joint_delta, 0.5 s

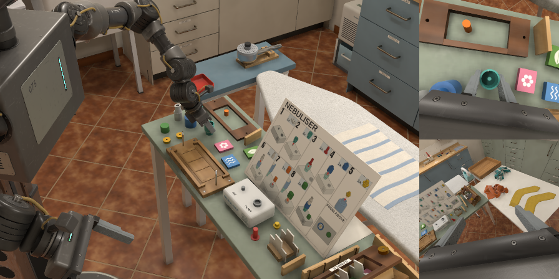R joints 30 107 -20 143 -41 -18 -52, 449 -424 471, 82 15 -56, 16 -99 -2, 110. L joints 39 69 -82 102 -32 -46 -43, 426 521 34, 38 27 -89, 59 -81 0, 37. Torso joints 916. Camera 705 -917 1213, -14 75 -65, 98 18 -1

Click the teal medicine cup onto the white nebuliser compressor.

R503501496500502500499500 L523528518548442499524490
